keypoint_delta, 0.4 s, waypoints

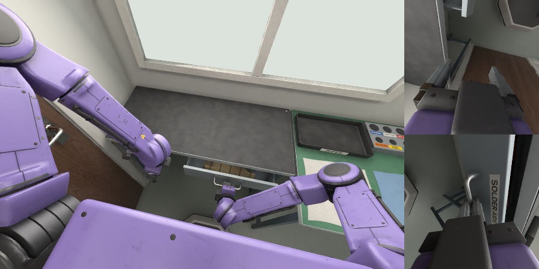R 111 768 201, 14 76 64, 15 -65 74, 10. L -170 616 243, -17 97 18, -22 14 -97, 90. Base. Head 12 58. Camera 1478, 0 85 53, 100 0 0

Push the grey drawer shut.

R505504524504490511503495503 L500500500 B500500500
